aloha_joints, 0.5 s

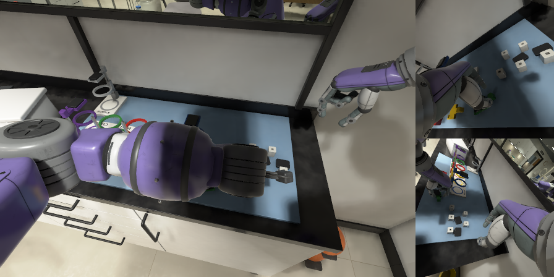R joints 88 102 -74 120 104 -54 -18, 350 -372 203, 0 0 -100, 84 54 0, 17, tips 15 25 124, 15 69 126, 7 44 74, -10 40 66. L joints 83 2 -99 111 33 -99 101, 343 -122 56, 1 5 -100, -99 12 0, 16, tips 15 -25 124, 15 -69 125, 6 -44 74, -10 -40 66. Torso joints 519. Base. Head -14 49. Camera 103 -18 497, 64 -15 -75, -23 -97 0
[1.456, 0.031, -1.731, 1.932, 0.583, -1.729, 1.757, 0.17, 0.015, -0.025, 0.124, 0.015, -0.069, 0.125, 0.006, -0.044, 0.074, -0.010, -0.040, 0.066, 1.538, 1.781, -1.295, 2.094, 1.817, -0.950, -0.313, 0.17, 0.015, 0.025, 0.124, 0.015, 0.069, 0.126, 0.007, 0.044, 0.074, -0.010, 0.040, 0.066, 0.519, 0.000, 0.000, 0.000, -0.236, 0.853]

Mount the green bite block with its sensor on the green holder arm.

[1.415, 0.039, -1.776, 1.899, 0.526, -1.678, 1.754, 0.06, 0.015, -0.032, 0.124, 0.015, -0.062, 0.125, 0.006, -0.043, 0.074, -0.010, -0.040, 0.067, 1.537, 1.781, -1.295, 2.095, 1.816, -0.950, -0.312, 0.17, 0.015, 0.025, 0.124, 0.015, 0.069, 0.126, 0.007, 0.044, 0.073, -0.010, 0.040, 0.066, 0.519, 0.000, 0.000, 0.001, -0.235, 0.853]
